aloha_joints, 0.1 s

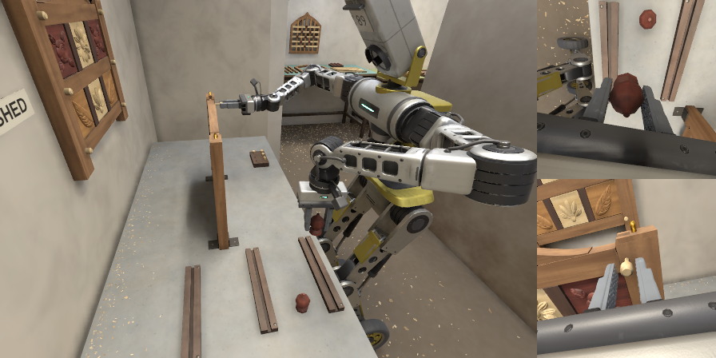R joints 90 82 -106 120 -25 -41 -68, 548 -349 359, 100 1 0, 1 -100 0, 24. L joints 116 67 -121 124 94 -78 -45, 356 270 222, 0 0 -100, 99 -17 0, 37. Torso joints 384. Base. Camera 602 775 695, -19 -83 -53, -98 20 3
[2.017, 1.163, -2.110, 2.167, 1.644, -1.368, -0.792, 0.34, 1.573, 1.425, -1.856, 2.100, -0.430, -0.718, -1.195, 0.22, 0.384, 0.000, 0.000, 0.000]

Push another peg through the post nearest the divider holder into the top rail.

[2.017, 1.163, -2.110, 2.167, 1.644, -1.368, -0.792, 0.25, 1.566, 1.466, -1.855, 2.146, -0.438, -0.725, -1.203, 0.22, 0.384, 0.000, 0.000, -0.001]
